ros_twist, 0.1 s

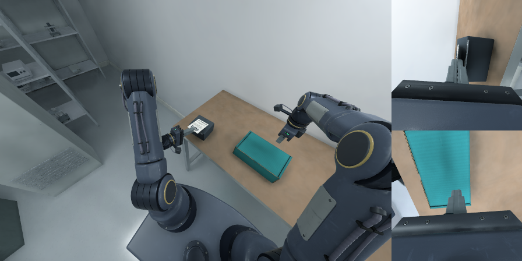R 524 -146 172, 0 0 -100, 96 -28 0, 0. L 421 275 102, 90 -40 -18, -18 3 -98, 0. Base. Head 29 53. Camera 38 37 690, 53 29 -80, 48 -87 0

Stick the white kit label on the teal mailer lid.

right_twist: {linear: {x: 0.000, y: 0.000, z: 0.000}, angular: {x: 0.00, y: 0.00, z: 0.00}}
right_gripper: {position: 0.000}
left_twist: {linear: {x: -0.035, y: 0.005, z: 0.106}, angular: {x: 0.00, y: 0.00, z: 0.00}}
left_gripper: {position: 0.000}
cmd_vel: {linear: {x: 0.000, y: 0.000}, angular: {z: 0.00}}
head: {pan: 0.00, tilt: 0.00}
